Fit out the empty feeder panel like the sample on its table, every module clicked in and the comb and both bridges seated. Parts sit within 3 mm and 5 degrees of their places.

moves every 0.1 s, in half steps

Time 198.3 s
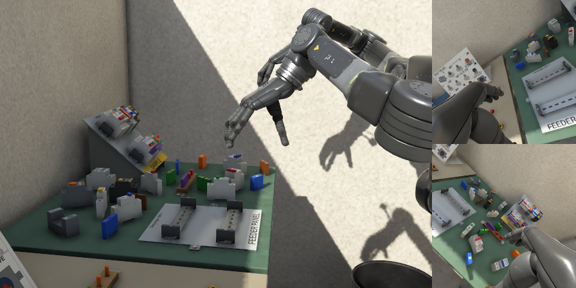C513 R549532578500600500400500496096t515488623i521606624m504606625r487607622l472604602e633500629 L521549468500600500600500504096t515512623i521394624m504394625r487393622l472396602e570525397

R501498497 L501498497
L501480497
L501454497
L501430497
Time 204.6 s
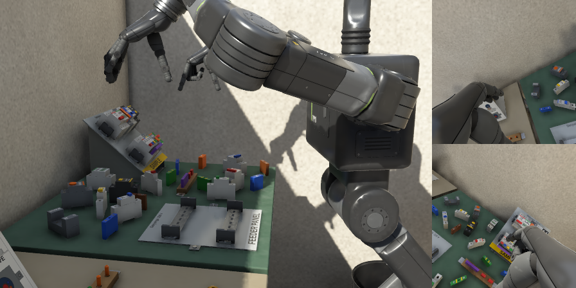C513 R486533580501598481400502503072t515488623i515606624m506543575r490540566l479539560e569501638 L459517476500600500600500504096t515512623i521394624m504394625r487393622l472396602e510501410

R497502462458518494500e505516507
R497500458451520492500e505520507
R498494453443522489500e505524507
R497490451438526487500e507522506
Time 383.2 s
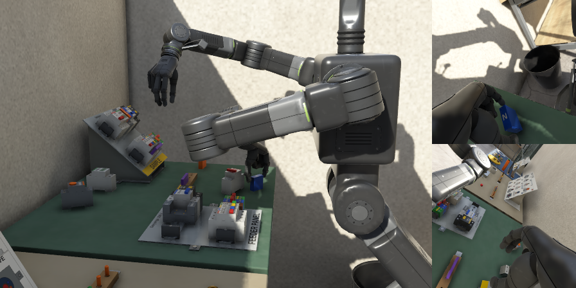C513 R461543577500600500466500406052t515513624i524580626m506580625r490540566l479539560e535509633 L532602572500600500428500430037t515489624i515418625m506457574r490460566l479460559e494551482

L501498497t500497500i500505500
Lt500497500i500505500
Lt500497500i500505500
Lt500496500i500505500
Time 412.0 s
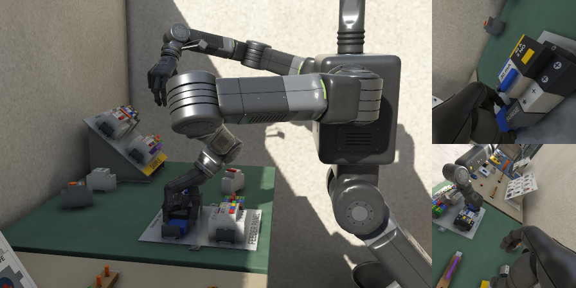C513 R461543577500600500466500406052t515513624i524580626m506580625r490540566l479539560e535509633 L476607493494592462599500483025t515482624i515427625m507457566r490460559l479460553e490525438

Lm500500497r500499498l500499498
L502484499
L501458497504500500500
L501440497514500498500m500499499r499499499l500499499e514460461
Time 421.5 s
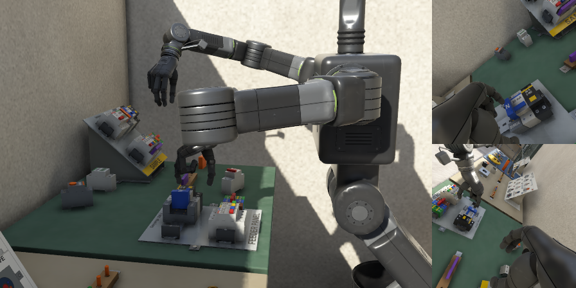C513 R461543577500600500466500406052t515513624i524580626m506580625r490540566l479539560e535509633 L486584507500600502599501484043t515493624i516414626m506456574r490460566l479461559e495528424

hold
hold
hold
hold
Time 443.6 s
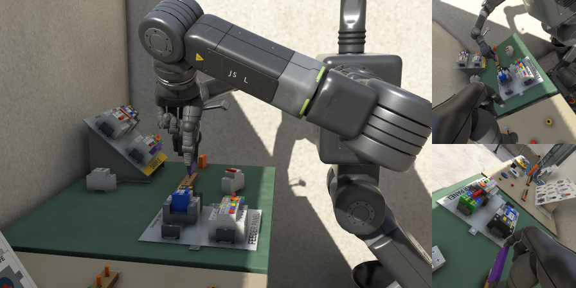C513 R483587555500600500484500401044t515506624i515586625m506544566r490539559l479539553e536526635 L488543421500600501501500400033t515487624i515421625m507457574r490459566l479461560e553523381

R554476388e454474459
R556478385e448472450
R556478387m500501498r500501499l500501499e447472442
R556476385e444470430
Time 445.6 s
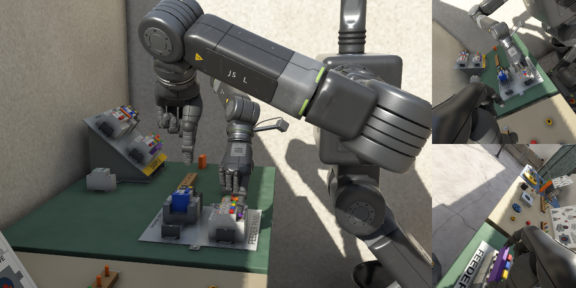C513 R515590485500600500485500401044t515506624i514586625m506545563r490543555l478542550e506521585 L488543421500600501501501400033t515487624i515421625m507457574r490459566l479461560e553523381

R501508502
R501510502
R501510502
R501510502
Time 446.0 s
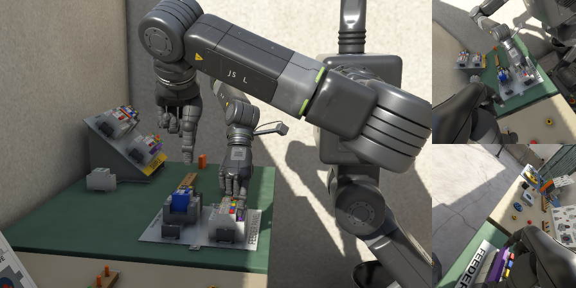C513 R515592486500600500485500401044t515506624i514586625m506545563r490543555l478542550e506523585 L488543421500600501501501400033t515487624i515421625m507457574r490459566l479461560e553523381

R501510502
hold
hold
Rt500512500i502490500
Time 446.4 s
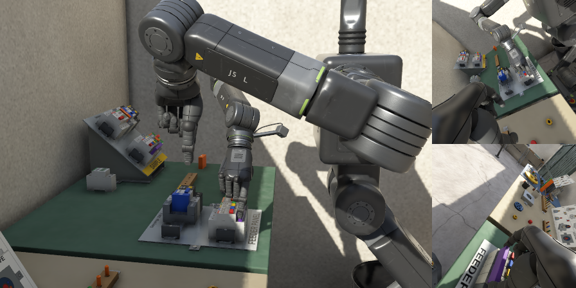C513 R515593485500600500485500401044t515506624i514586625m506545563r490543555l478542550e506524585 L488543421500600501501501400033t515487624i515421625m507457574r490459566l479461560e553523381

Rt500504500i501497500
Rt500499500i500501500
Rt500499500i499501500
Rt500498500i499502500
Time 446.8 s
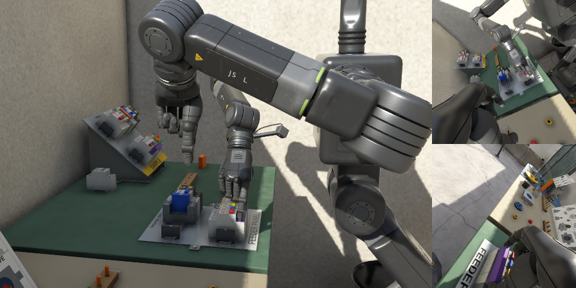C513 R515594485500600500485500401047t515504624i514588625m506545563r490543555l478542550e506524585 L488543421500600501501501400033t515487624i515421625m507457574r490459566l479461560e553523381

Rt500498500i500502500
Rt500495500i500505500m500500502r500499501l500499501
Rt500497500m500499506r500499502l501497503
Rt500499500m500498507r500498506l500499504
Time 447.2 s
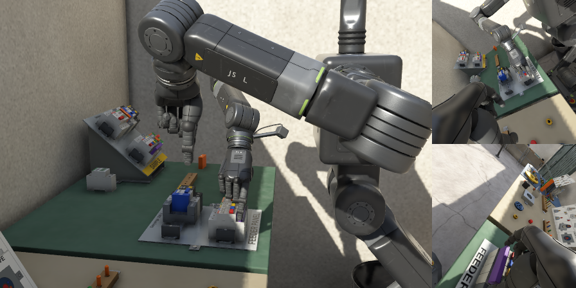C513 R515594486500600500485500401053t515500624i514592625m506544567r490542557l478540552e506524585 L488543421500600501501501400033t515487624i515421625m507457574r490459566l479461560e553523381

Ri501501500m500499507r500499504l501498504
Rm500500505r500499506l501499505
Rm500500504r500499505
R501494502m500500502r500499504l500501503
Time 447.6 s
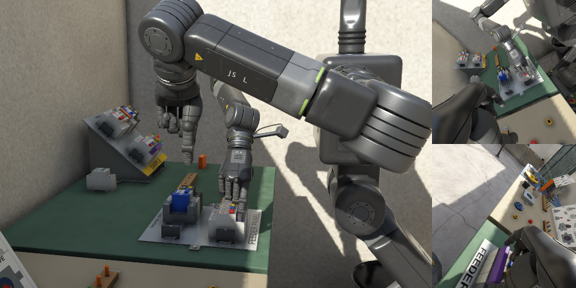C513 R515594486500600500485500401052t515501624i515593625m506543574r490540564l479539558e506524585 L488543421500600501501501400033t515487624i515421625m507457574r490459566l479461560e553523381

R501468502r500500502l500500502
R499442507500502500500r500500501e503452503
R487434530500518500500
R472444557500536500500
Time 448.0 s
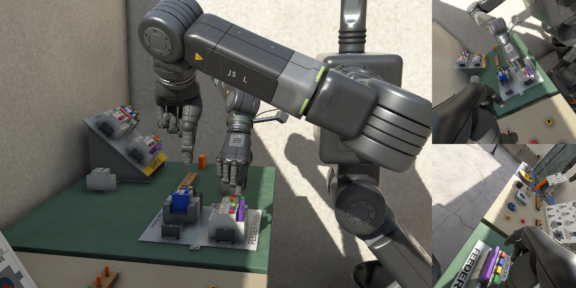C513 R513583489500600500476500403052t515501624i515593625m506543574r490540566l478539559e507517587 L488543421500600501501501400033t515487624i515421625m507457574r490459566l479461560e553523381

R458468581500552500500
R453488594500562500500
R452498596499564498500
R450500597500566500500e527506564
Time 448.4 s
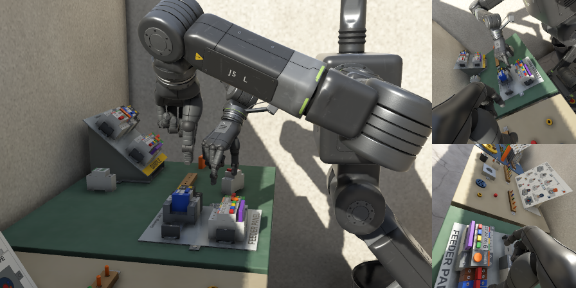C513 R504581508500600500437500422052t515501624i515593625m506543574r490540566l478539559e512516604 L488543421500600501501501400033t515487624i515421625m507457574r490459566l479461560e553523381

R449500595502564499500e528498556
R450500597502564499500e529500553
R452498596500564500500e529502548
R453502598500566500500e528504545
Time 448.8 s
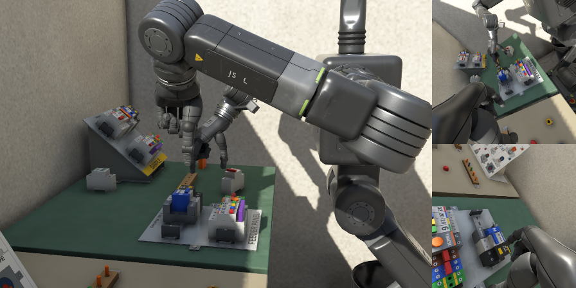C513 R493581528501600499409500459052t515501624i515593625m506543574r490540566l478539559e519517616 L488543421500600501501501400033t515487624i515421625m507457574r490459566l479461560e553524381

R450498597502564499500
R451500599502564499500
R456500597502564499500
R463502598503564501500e520500526
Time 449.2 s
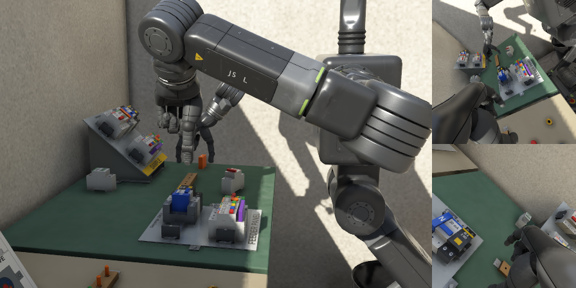C513 R483581549501600499400501505052t515501624i515593625m506543574r490540566l478539559e525518624 L488543421500600501501501400033t515487624i515421625m507457574r490459566l479461560e553524381

R473504600501564502500e524500525
R485506602500566500500e524504525 Le502496499
R495508602500564500500e526504526
R505514604502564499500
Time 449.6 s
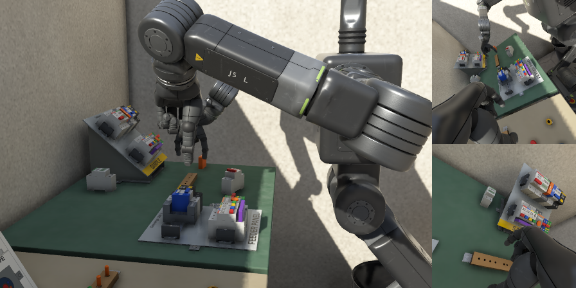C513 R481583570500600499414501550052t515501624i515593625m506543574r490540566l478539559e530519630 L488543421500600501501501400033t515487624i515421625m507457574r490459566l479461560e553523381

R508510605503564501500
R512514606502564499500
R511512604500564500500e531508526
R512512606500564500500e529506522
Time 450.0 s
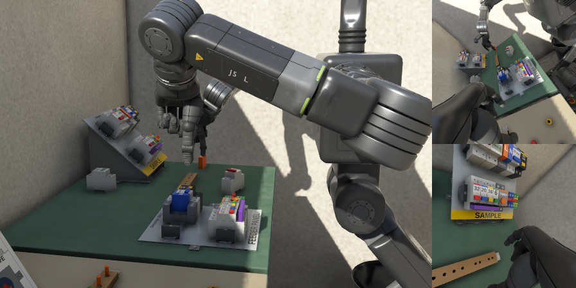C513 R483586592500600499446501584052t515501624i515593625m506543574r490540566l478539559e537521636 L488543421500600501501501400033t515487624i515421625m507457574r490459566l479461560e553523381

R512512606502564499500e529508522
R512512606502564499500e528512519
R512512606502564499500e528508519
R511514604500564500500e527508517
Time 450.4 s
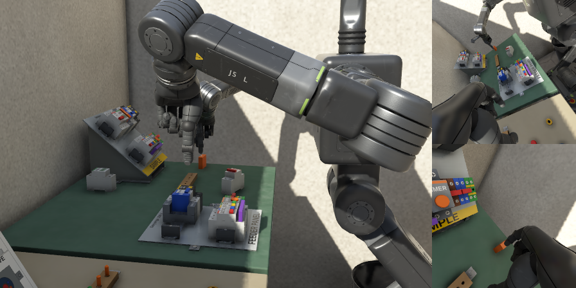C513 R485588614500600500490500600052t515501624i515593625m506543574r490540566l478539559e544523641 L488543421500600501501501400033t515487624i515421625m507457574r490459566l479461560e553523381

R511516602500562500500e521508513
R509520594500558500500
R509534568502542499500
R506542539502524499500
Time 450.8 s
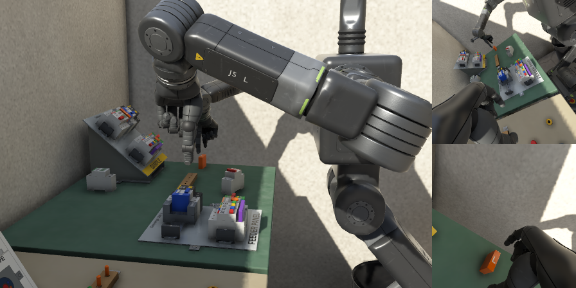C513 R487594631500600500526500597052t515501624i515593625m506543574r490540566l478539559e547526643 L488543421500600501501500400033t515487624i515421625m507457574r490459566l479461560e553523381

R503530516
R501510506500502500500
hold
hold
R500508500t500506500i500495500
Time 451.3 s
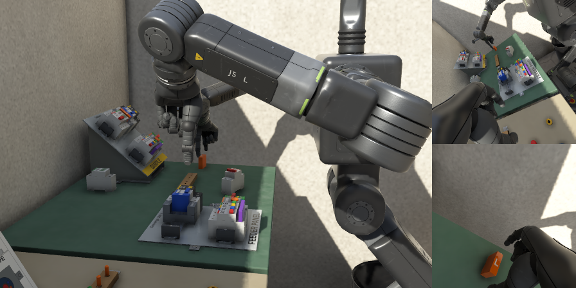C513 R487597632500600500528500596052t515501624i515593625m506543574r490540566l478539559e547528642 L488543421500600501501501400033t515487624i515421625m507457574r490459566l479461560e553523381

R500518500
R501522502t500506500i500495500
R501520502501500502500t500505500i500495500
R500514500t500505500i500495500
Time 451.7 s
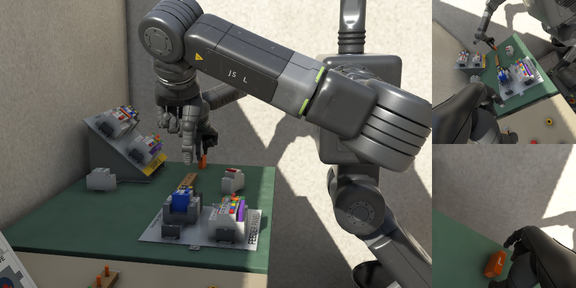C513 R487601632500600500528500596042t515508624i515586625m506543574r490540566l478539559e546529642 L488543421500600501501501400033t515487624i515421625m507457574r490459566l479461560e553523381

R502508499t500505500i500495500
Rt500504500i500495500
Rt500503500i500495500
Rt500503500i500495500
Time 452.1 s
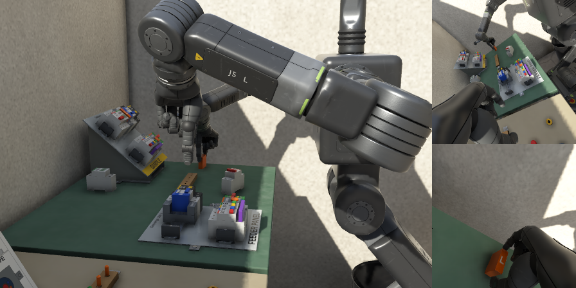C513 R487602632500600500528500596034t515513624i515580625m506543574r490540566l478539559e546530642 L488543421500600501501501400033t515487624i515421625m507457574r490459566l479461560e553523381

Rt500503500i500495500
Rt500504500i500495500
Rt500504500i500495500
Rt500504500i500495500
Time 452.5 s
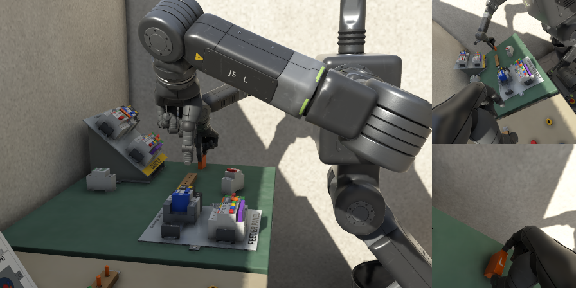C513 R487602632500600500528500596027t515517624i515574625m506543574r490540566l478539559e546530642 L488543421500600501501501400033t515487624i515421625m507457574r490459566l479461560e553523381

Rt500501500i500498500
Rt500506499i500494499m500500499r500500499l501501499
Rt501511498i501489498m500500497r500500497l501501497
Rt501513498i502488497
R501494502t501514498i502486497m500500497r500500497l501500497
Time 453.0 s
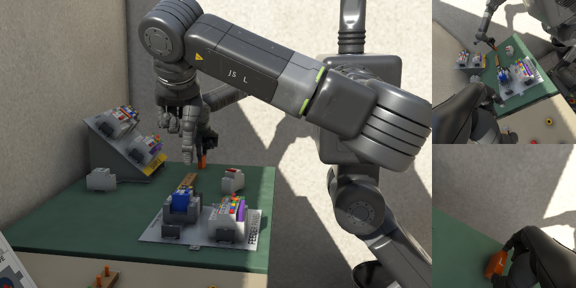C513 R487602632500600500528500596025t515518624i515573625m506543571r490540563l479540557e546530642 L488543421500600501501501400033t515487624i515421625m507457574r490459566l479461560e553523381

R500470500m500500497r500500497
R500442496500498500500m500500497l500500498
R498432470500488500500m500500497r500500497l500500498e497470499
R496436439497476499500e489470494
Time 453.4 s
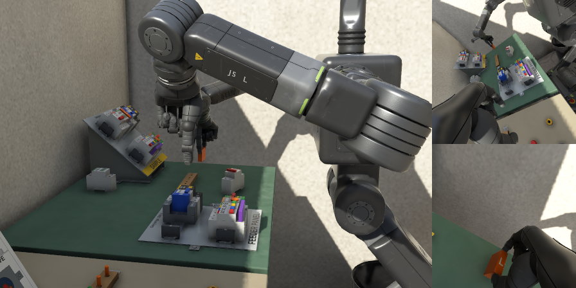C513 R487593630499600500525500597025t515518624i516573625m506543568r490540560l479540554e547526643 L488543421500600500501500400033t515487624i515421625m507457574r490459566l479461560e553523381

R492454404497464499500m500500497r500501497l500501498e474478485
R489472383496456500500e461488475
R488480370496450500500e451482466
R489480372496450500500m500501498r500501498l500501499e445472458
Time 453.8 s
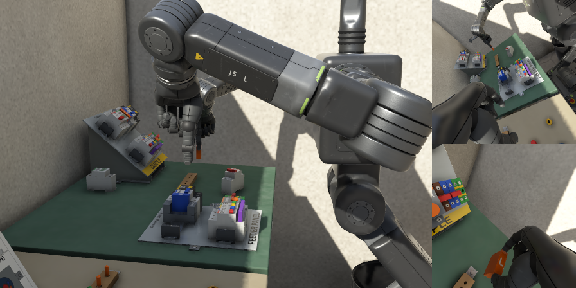C513 R485585606500600498495502600025t515518624i516573625m506543565r490541558l478541552e539522638 L488543421500600500501500400033t515487624i515421625m507457574r490459566l479461560e553523381

R490480374496452500500e441472449
R489480372496452500500e442478446
R489482372496450500500m500501499r500501499l500501499e441488438
R489482372495450498500e446488438
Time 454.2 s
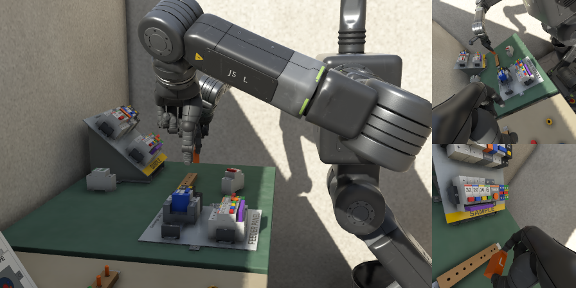C513 R482582579502600496460504592026t515518624i516573625m506545563r490542556l478542551e527517626 L488543421500600500501500400033t515487624i515421625m507457574r490459566l479461560e553523381

R490480374497450497500e447488431
R488478375497452499500e450488428
R489482372497452499500e453492424
R488480370495450498500e458490422
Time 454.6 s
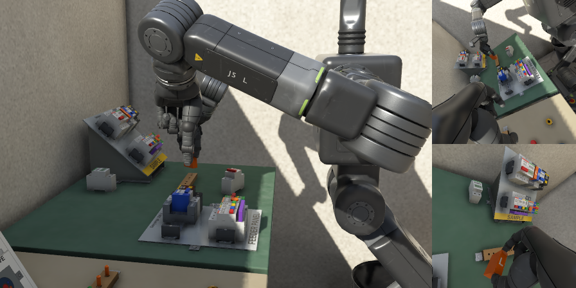C513 R480578552505600495431507572026t515518624i516573625m506545563r490542556l478542551e516515611 L488543421500600500501500400033t515487624i515421625m507457574r490459566l479461560e553523381

R489480372497450497500e464486420
R488480375497452497500e468490414
R488484370497452497500
R490492374497452497500
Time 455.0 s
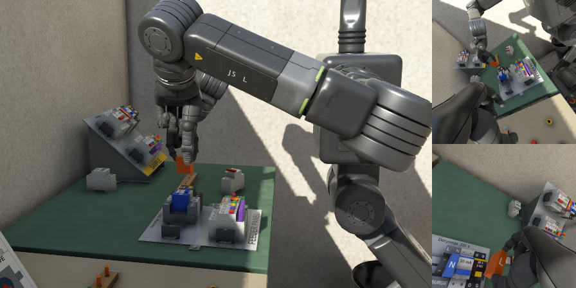C513 R477574524509599496410510543026t515518624i516573625m506545563r490542556l478542551e509513593 L488543421500600501501501400033t515487624i515421625m507457574r490459566l479461560e553523381

R491498387497456499500
R491506408497464499500
R495528441497476499500
R497544473497488499500
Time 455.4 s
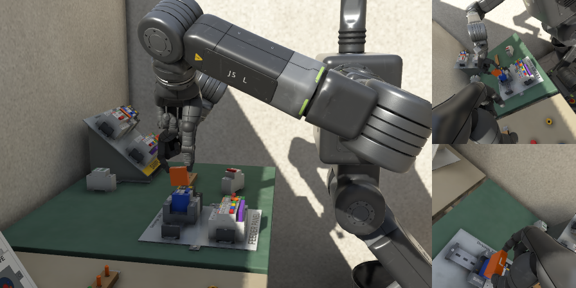C513 R476576504512599498402512517026t515518624i516573625m506545563r490542556l478542551e506516579 L488543421500600501501501400033t515487624i515421625m507457574r490459566l479461560e553523381

R499534494498496501500
hold
hold
hold
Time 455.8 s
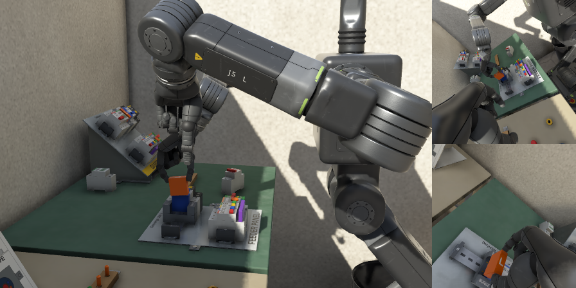C513 R475581503512599498402512515026t515518624i516573625m506545563r490542556l478542551e506519579 L488543421500600501501501400033t515487624i515421625m507457574r490459566l479461560e553523381

R501502506499502498500t501518497i501483497l501499501
R498506510t503530492i503472491m500499501r500500501
R499520507t504539487i505463485
R500532504t504539486i506462484
